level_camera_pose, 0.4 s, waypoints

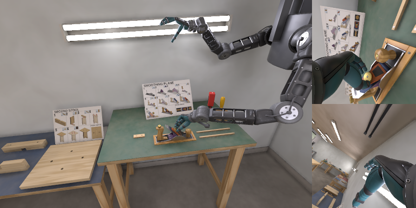R 69 28 974, -81 57 -11, -56 -82 -8, 96, tips 15 -12 123, 21 106 124, 4 106 125, -13 107 122. L 112 597 758, -70 71 -8, 2 -10 -100, 29, tips 15 -23 124, 23 -69 125, 6 -67 125, -10 -43 55. Base. Camera 680, -3 47 88, 100 5 0
R517507494419557489444418492096t500500500i500500500m500500500r500500500 L528649439430571492502490400029t500500500i500500500m500500500r500500500 B500500500

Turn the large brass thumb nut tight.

R517507493 L528650439430571492550541423032i500499500m500497500r500501505
